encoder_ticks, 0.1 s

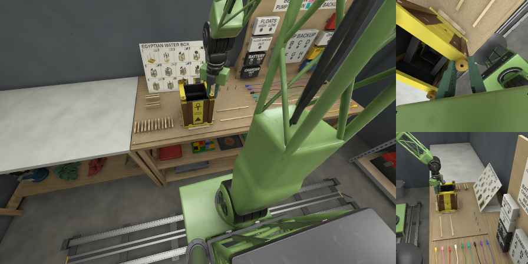R joints 2 4 136 0 40 38, 486 -13 192, 0 0 -100, -65 -76 0, 24. Torso joints 546. Camera 11 176 599, 57 -15 -81, -25 -97 0
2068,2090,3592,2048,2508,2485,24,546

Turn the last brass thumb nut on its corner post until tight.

2068,2090,3592,2047,2508,2713,14,546
